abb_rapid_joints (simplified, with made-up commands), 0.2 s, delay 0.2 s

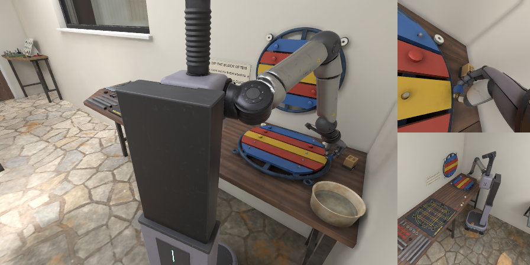R joints 129 30 -29 107 14 20 3, 399 -479 66, -1 0 -100, 56 -83 0, 15, tips 13 25 104, 19 53 105, 6 53 104, -8 36 48. Torso joints 833. Base. Camera -454 -229 594, 78 35 -51, 41 -91 0
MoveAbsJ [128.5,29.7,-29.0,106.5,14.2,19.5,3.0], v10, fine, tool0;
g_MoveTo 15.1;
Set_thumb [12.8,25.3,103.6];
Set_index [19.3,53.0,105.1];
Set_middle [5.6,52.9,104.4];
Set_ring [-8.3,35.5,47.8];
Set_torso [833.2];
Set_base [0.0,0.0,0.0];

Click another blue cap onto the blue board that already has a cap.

MoveAbsJ [119.7,15.8,-24.3,89.7,21.3,4.7,4.0], v400, fine, tool0;
g_MoveTo 0.2;
Set_thumb [13.5,36.1,100.1];
Set_index [18.5,48.0,103.1];
Set_middle [5.2,48.0,102.4];
